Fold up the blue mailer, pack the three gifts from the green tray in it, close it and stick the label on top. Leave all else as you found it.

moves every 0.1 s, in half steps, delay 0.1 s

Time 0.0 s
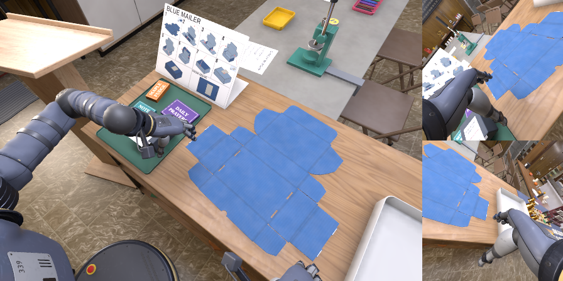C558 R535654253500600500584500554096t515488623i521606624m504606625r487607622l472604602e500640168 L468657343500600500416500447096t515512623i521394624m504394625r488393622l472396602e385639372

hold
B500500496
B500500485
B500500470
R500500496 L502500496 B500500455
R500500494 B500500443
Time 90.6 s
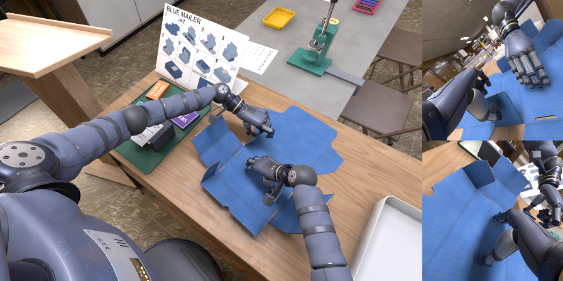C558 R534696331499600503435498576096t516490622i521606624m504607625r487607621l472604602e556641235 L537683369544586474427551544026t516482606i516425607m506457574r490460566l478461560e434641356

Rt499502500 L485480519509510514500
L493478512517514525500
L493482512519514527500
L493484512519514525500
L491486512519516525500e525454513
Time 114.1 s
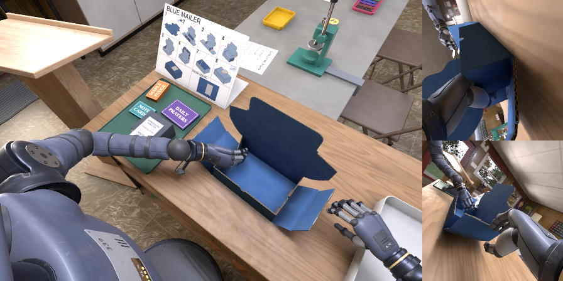C558 R579673292466575557463433565037t515521624i521573626m504573625r487573621l472575609e550653199 L514689356556548567425496566000t519448618i523436623m504439621r488419622l472417609e391654344

R474526537496498498500
R460496542494496496500
R460486540496492498500
R462496536500488500500
R468502535504484502500
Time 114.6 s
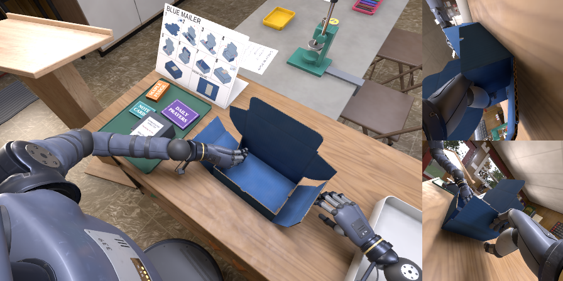C558 R572677301466576555460435565037t515521624i521572626m504573625r487573621l472575609e549655203 L514689356556548567425496566000t519448618i523436623m504439621r488419622l472417609e391654344

R470504533504482502500
R470502533504482502500
R470500533504482502500
R473502531502482502500e508490540
R477504529500486502500
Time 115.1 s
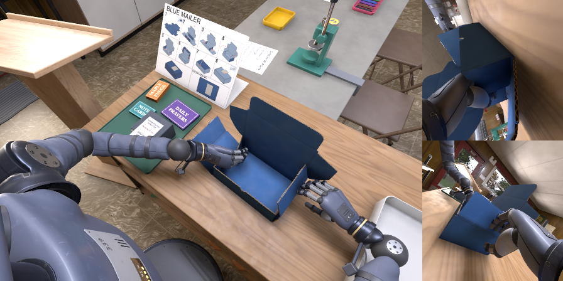C558 R564678309456573552452432555036t515521624i521572625m504573625r487573621l472575609e549655214 L514689356556548567425496566000t519448618i523436623m504439621r488419622l472417609e391654344

R483506521500492500500i501502500
R483510515
R485512511498500498500i501506501
R485516511494500496500
R487518511488500491500i500506501
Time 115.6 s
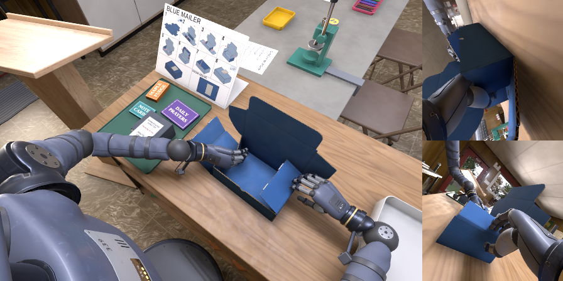C558 R559678313452573549448432551036t515521624i521570625m504573625r487573621l472575609e549654220 L514689356556548567425496566000t519448618i523436623m504439621r488419622l472417609e391654344

R490518510483500485500i500502500m500500501
R492518508479500481500i500499500
R494518508477500479500i500497500m500500502
R496516506475502477500
R496514506475502477500m500498501
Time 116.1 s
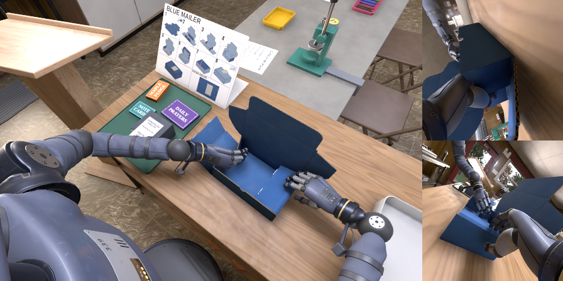C558 R557681315462584538440446559038t515521624i521574625m504575625r487573621l472575609e551652219 L514689356556548567425496566000t519448618i523436623m504439621r488419622l472417609e391654344

R496514504477502479500m500497500
R498514504477500479500
R500516504477500479500i499499500m500496499
R500518502475502477500
R498520502475502477500
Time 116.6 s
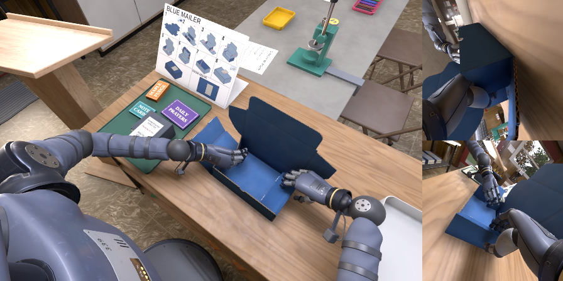C558 R556684316482597518431474568037t515521624i521573626m504573626r487573621l472575609e555648221 L514689356556548567425496566000t519448618i523436623m504439621r488419622l472417609e391654344

R498524504475500477500i500498500m500497500
R500528510479490481500r500499500
R501528514483484483500
R502528510485488485500m500498499 L496510504
R500524506487496485500 L496504508
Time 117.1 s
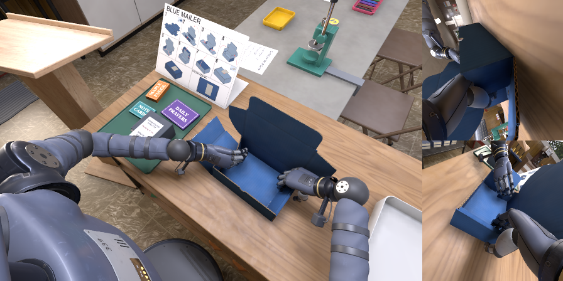C558 R556690317500600500424500565036t515521624i521572626m504572626r487573621l472575609e555644230 L514689356556548567425496566000t519448618i523436623m504439621r488419622l472417609e391654344

R500518502491500488500i500500499
R500512500494500492500 L498504506
R500508500 L498506504
Rm500500501
Ri500501501m500501501
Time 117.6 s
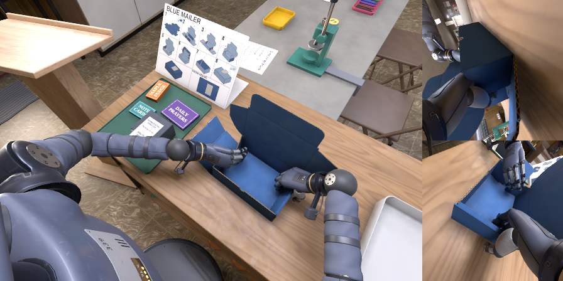C558 R557694317508600494424510564035t515521624i521572625m504571625r487573621l472575609e555644231 L513689356556547568425495566000t519448618i523436623m504439621r488419622l472417609e390654343

hold
Rt500503500i500498500r500496500l500496500
R496502498t500504500i500495500r500495500l500495500
R494502496i500495500r500495500l500495500
Rt500504500i500501500r501500500l500495500
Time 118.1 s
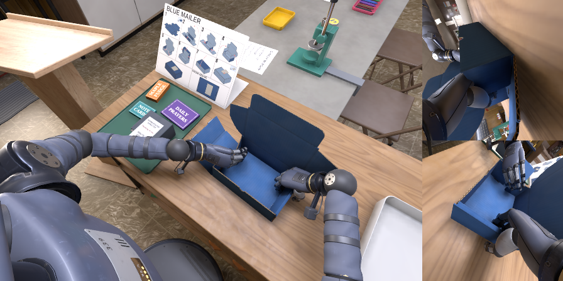C558 R556694317508600494424510564033t515524624i521571625m504572626r487569622l472571609e555644231 L513689356557547568425495566000t519448618i523436623m504438621r488419622l472417609e390654343

R502500498r500501500l500495500
R502500498t500503501l500495500
R502498498t500503500l500495500
R502500498t500504500l500495500
Rt500505500l500495500
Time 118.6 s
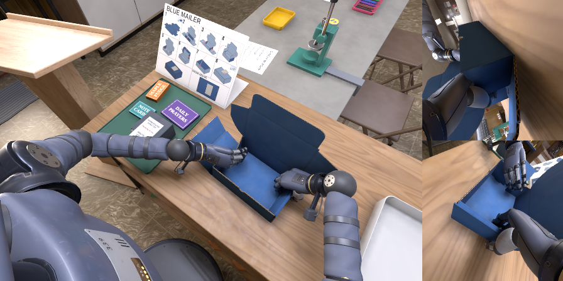C558 R556694316508600494424510564030t515528625i521573625m504572626r487570622l472564609e555644230 L513689356557547568425495566000t519448618i523436623m504438621r488419622l472417609e390654343

R502500498l501500500
R502500498502500502500t500504500
R502500500506500506500t500505498i500497499m500497499r500499500l500505500
R502500500508500510500t501516494i500491498m500494498r500498499
R502500498509500512500t503526489i500485497m500491497r500496499
